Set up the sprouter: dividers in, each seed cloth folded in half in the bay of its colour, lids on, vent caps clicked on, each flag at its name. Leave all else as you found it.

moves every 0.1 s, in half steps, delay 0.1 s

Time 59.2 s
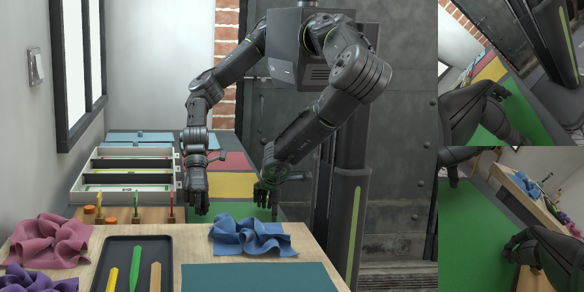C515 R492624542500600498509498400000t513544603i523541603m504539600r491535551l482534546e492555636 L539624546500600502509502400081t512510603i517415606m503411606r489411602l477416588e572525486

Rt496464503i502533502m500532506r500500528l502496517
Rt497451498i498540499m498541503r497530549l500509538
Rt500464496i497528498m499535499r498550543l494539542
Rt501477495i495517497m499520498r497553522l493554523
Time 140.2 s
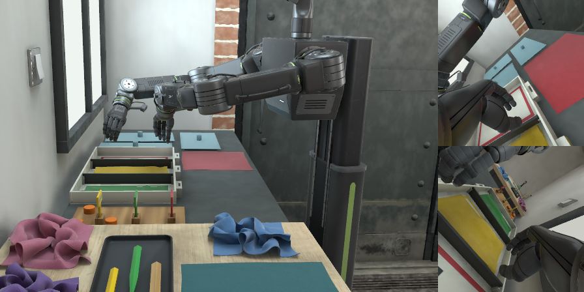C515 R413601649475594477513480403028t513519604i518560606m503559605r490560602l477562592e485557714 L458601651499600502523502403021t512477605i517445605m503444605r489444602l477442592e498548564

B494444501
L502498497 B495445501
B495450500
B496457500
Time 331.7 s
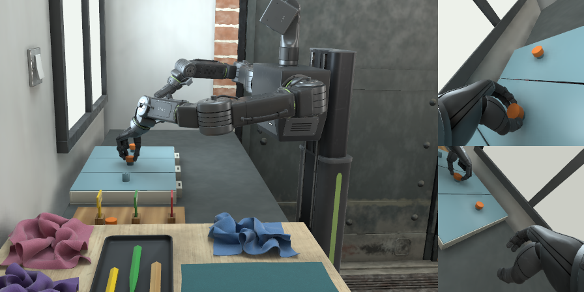C515 R446591718500600499407500464040t513513604i520565605m506566605r491534555l482533550e528553771 L430612626500600499588500452024t513480604i520444605m505443605r492464547l481464543e501562558

L503494500t500501500i500498500m500498500
L503490500t500502500i500498500m500498500
L503486500t500503500i500497500m500497500
L503482500t500504500i500495500m500495500r500502502l500501503
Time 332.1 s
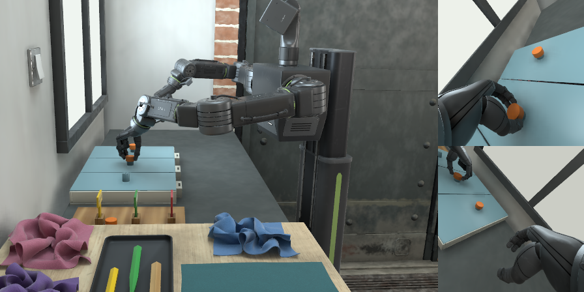C515 R446591718500600499407500464040t513513604i520565605m506566605r491534555l482533550e528553771 L430611626500600499588500452028t513482604i520441606m505441605r492464547l481464543e501562558

L501482498m500496500r500501503
L501484498r500501506
L502486497r500501505l501501504
L504490498r500500503l501501503
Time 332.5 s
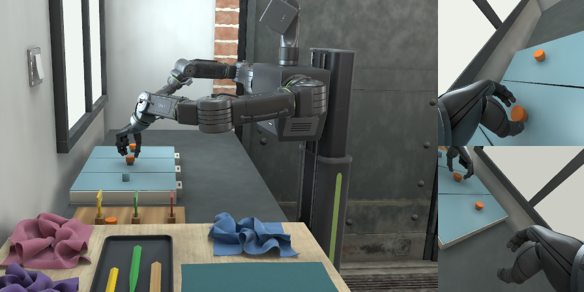C515 R446591718500600499407500464040t513513604i520565605m506566605r491534555l482533550e528553771 L430608626500600499588500452036t513485604i520437605m505437605r492465552l481465545e500561558

Lr500500502
Ll500500501
Ll500500501
Lr500501501
hold
Lt500497500i500503500m500503500l501501501
Lt500495500i500506500m500505500
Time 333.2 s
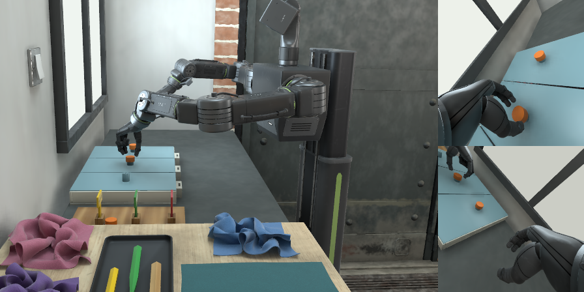C515 R446591718500600499407500464040t513513604i520565605m506566605r491534555l482533550e528553771 L431608626500600499588500452036t513485604i520437605m505437605r492466555l482466549e501560558

hold
Lt500496500i500506500m500505500
Lt500496500i500506500m500505500
Li500506500m500505500
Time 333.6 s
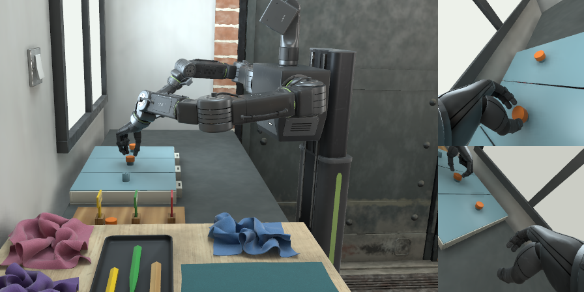C515 R446591718500600499407500464040t513513604i520565605m506566605r491534555l482533550e528553771 L431608626500600499588500452025t513480604i520444606m505443605r492467556l482467550e501560558

Lt500496500i500506500m500505500
Lt500496500i500506500m500505500
Lt500496500i500505500m500505500
Lt500496500m500505500
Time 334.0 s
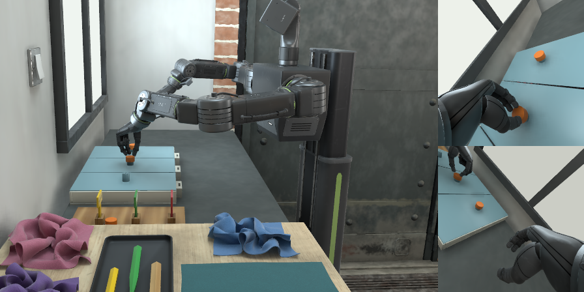C515 R446591718500600499407500464040t513513604i520565605m506566605r491534555l482533550e528553771 L431608626500600499588500452013t513476604i520451606m505449605r492467556l482467550e501560558

Lt500496500
Lt500496500
Lt500495500
Lt500494499i499503499m500503499
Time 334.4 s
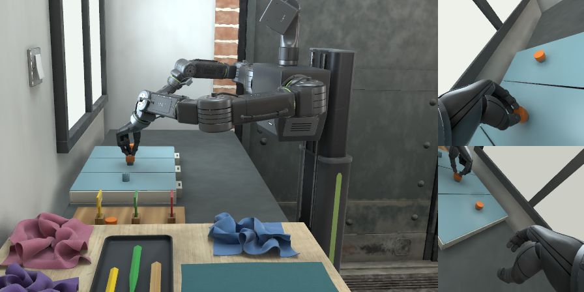C515 R446591718500600499407500464040t513513604i520565605m506566605r491534555l482533550e528553771 L431608626500600499588500452006t513471604i520453606m505453605r492467556l482467550e501560558

Lt500498500i499500500m500501500
hold
Li500499500m500499500
Lm500499500
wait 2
L501502498
L501506498
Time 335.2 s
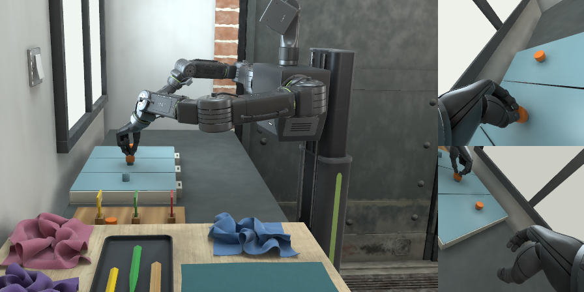C515 R446591718500600499407500464040t513513604i520565605m506566605r491534555l482533550e528553771 L431608626500600499588500452002t513468604i520454605m505453605r492467556l482467550e501560558

L503508500
L503508500
L503508500
L503512500
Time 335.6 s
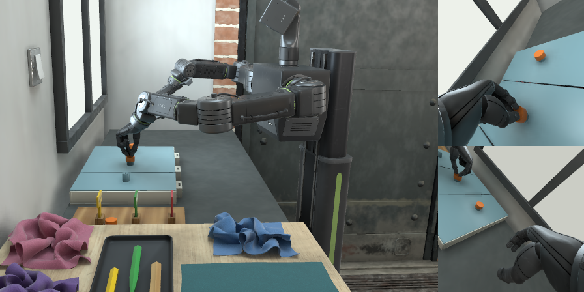C515 R446591718500600499407500464040t513513604i520565605m506566605r491534555l482533550e528553771 L430608626500600499588500452002t513468604i520454605m505453605r492467556l482467550e501561558

L501514498
L501518498i501499500
L502520497
L502522497t500499500m500499501
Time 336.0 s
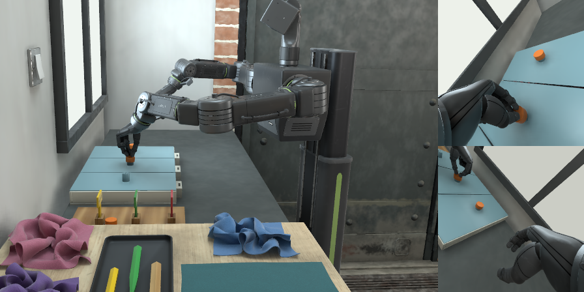C515 R446591718500600499407500464040t513513604i520565605m506566605r491534555l482533550e528553771 L430609626500600500588500452002t513469605i520454605m505454605r492467556l482467550e500561558

Li501498501
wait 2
L501514498
L501508498t500499500i500497501
L501502498m500498502
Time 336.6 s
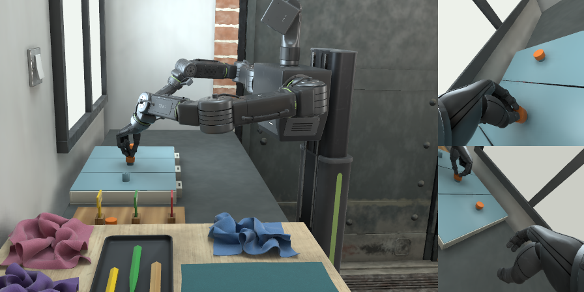C515 R446591718500600499407500464040t513513604i520565605m506566605r491534555l482533550e528553771 L430609626500600499588500452002t513469605i520455605m505454605r492467556l482467550e500561558

L503496500i500497502
L503492500t500499500
L503490500i501498501
hold
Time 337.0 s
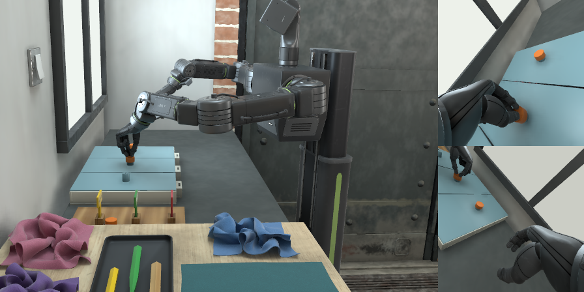C515 R446591718500600499407500464040t513513604i520565605m506566605r491534555l482533550e528553771 L430608626500600499588499452003t513468605i520452606m505453606r492467556l482467550e500561558

Li500501499m500501499
L504496498t500501500
hold
hold
hold
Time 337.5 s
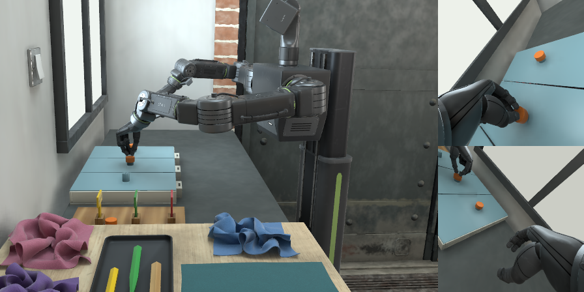C515 R446591718500600499407500464040t513513604i520565605m506566605r491534555l482533550e528553771 L430607626500600499588500452003t512468605i520453606m505453605r492467556l482467550e501561558

Lt500505500i500495500m500495500
Lt500511500i500489500m500489500
Lt500516500i500485500m500484500
Lt500514500i500487500m500487500
hold
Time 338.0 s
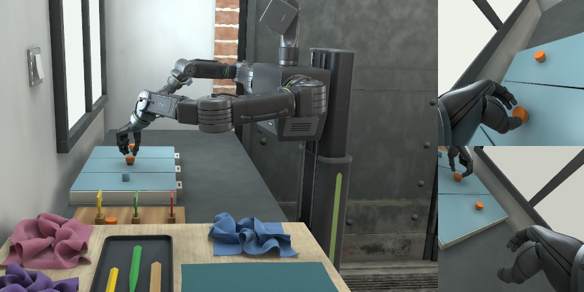C515 R446591718500600499407500464040t513513604i520565605m506566605r491534555l482533550e528553771 L430607626500600499588500452027t512480605i520441606m505441605r492467556l482467550e501561558

hold
Lt500501500m500499500
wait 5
L501506498
L501512498
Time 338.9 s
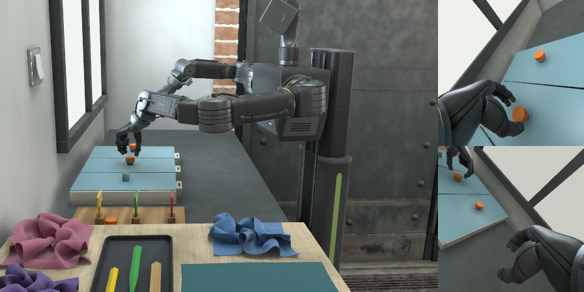C515 R446591718500600499407500464040t513513604i520565605m506566605r491534555l482533550e528553771 L430607626500600499588500452038t512486605i520436606m505436605r492467556l482467550e501561558

L503518500
L503520500
L504518498
L504516498
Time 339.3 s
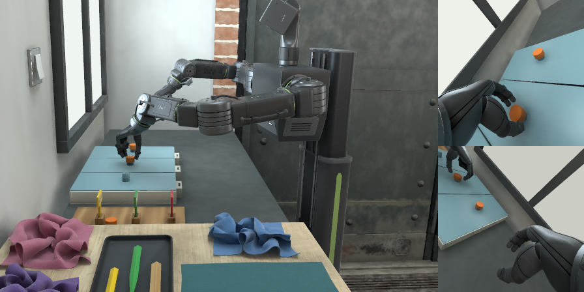C515 R446591718500600499407500464040t513513604i520565605m506566605r491534555l482533550e528553771 L430611626500600499588500452038t512486605i520436606m505436605r492467556l482467550e501562558

hold
hold
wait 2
Lt500494500i500506500m500505500
L501498498
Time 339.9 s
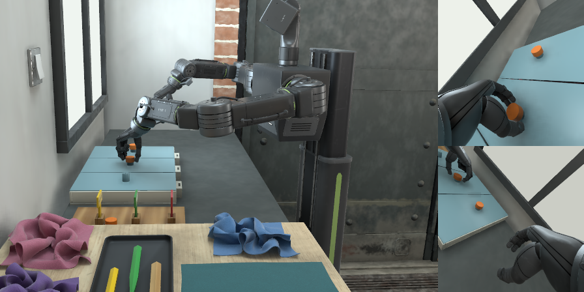C515 R446591718500600499407500464040t513513604i520565605m506566605r491534555l482533550e528553771 L431612626500600499588500452038t512486605i520436606m505436605r492467556l482467550e501563558

Li500506500m500505500
Lt500496499i500503499m500503499
Lt501485496i499508498m500508497r500499498l500500499
Lt502476493i498512497m500511496r500500497l500500498
Lt502477492i498512497m500511496
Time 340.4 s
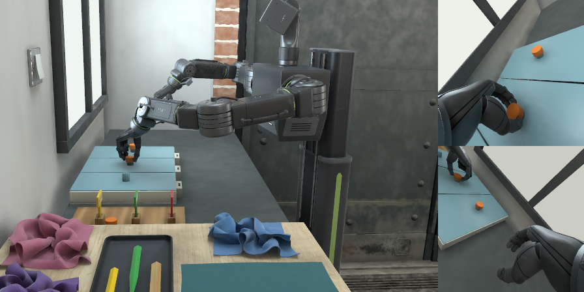C515 R446591718500600499407500464040t513513604i520565605m506566605r491534555l482533550e528553771 L430612626500600499588500452024t512479604i520443605m505442605r492466555l482467550e501563558

Lt502478493r500500498l501500498
Lt502482494i499510497m499509497r500500498l501500498
Lt502486496i499508498m499507498r500500498
Lt501490498i499506499m500505499r500500498l500500498
Lt501493498i499504499m500503499r500500498l500500498
Lt501496499i500503499m500502499r500500498
